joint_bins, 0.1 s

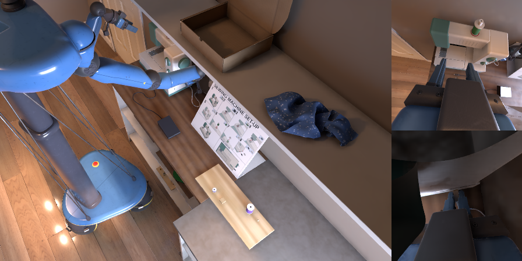R joints 16 40 36 31 -75 -93, 658 -269 838, 18 47 -86, 93 -36 0, 13. L joints -19 21 126 2 -102 -2, 577 41 1160, 66 -25 -71, -36 -93 0, 50. Torso joints 737. Base. Camera -403 -1063 2168, 48 34 -81, 57 -82 0

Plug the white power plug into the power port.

128 128 127 128 128 128 67 128 128 128 128 128 128 136 128 128 128 128
